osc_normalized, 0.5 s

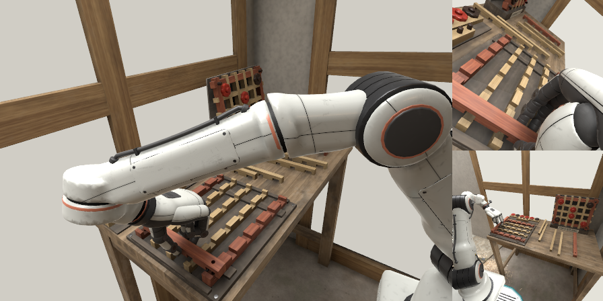R 602 163 66, 0 -9 -100, -11 -99 9, 20, tips 20 45 176, 33 86 178, 8 87 178, -15 61 79, -31 60 72. Base. Camera 250 480 524, 50 -75 -44, -84 -53 -6

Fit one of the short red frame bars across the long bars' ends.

[0.004, -0.001, -0.041, -0.015, 0.038, -0.014, 0.93, 0.000, 0.000, 0.000, 0.000, 0.000, 0.000, 0.000, 0.000, 0.000, 0.000, 0.000, 0.000, 0.000, 0.000, 0.000, 0.000, 0.000, 0.000]
